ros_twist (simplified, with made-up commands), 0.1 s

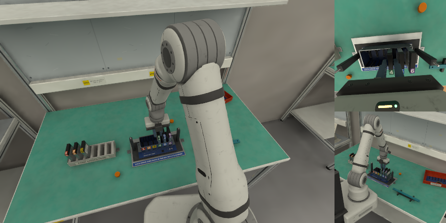R 468 171 113, -2 1 -100, 19 -98 -1, 19. Base. Camera 4 146 775, 68 -4 -73, -5 -100 0

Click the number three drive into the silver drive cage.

twist: {linear: {x: 0.003, y: 0.003, z: 0.016}, angular: {x: 0.00, y: 0.00, z: 0.00}}
gripper: {position: 0.028}
cmd_vel: {linear: {x: 0.000, y: 0.000}, angular: {z: 0.00}}
